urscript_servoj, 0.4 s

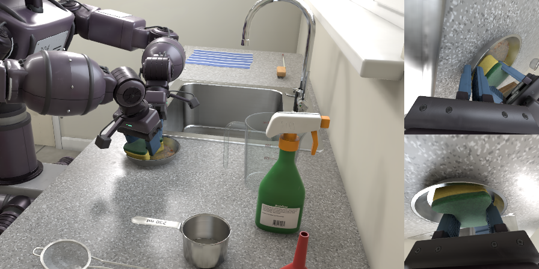R joints 76 92 -57 112 -76 62 146, 633 -330 936, 12 33 -93, -94 33 0, 44. L joints 106 17 -71 78 -101 56 -87, 639 -265 935, 9 -57 -82, 14 -80 58, 7. Torso joints 140. Camera 888 -1165 1362, -13 90 -41, 99 16 4
servoj([1.3249, 1.6104, -0.9951, 1.9541, -1.3284, 1.0836, 2.5446]) # right
rq_move(135) # right
servoj([1.8453, 0.2935, -1.2416, 1.3694, -1.7674, 0.9761, -1.5129]) # left
rq_move(236) # left
set_torso([0.140])

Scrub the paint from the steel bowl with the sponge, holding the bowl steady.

servoj([1.3858, 1.5587, -1.0394, 1.8985, -1.4239, 1.0703, 2.8192]) # right
rq_move(142) # right
servoj([1.8476, 0.2961, -1.2409, 1.3686, -1.7701, 0.9781, -1.5069]) # left
rq_move(237) # left
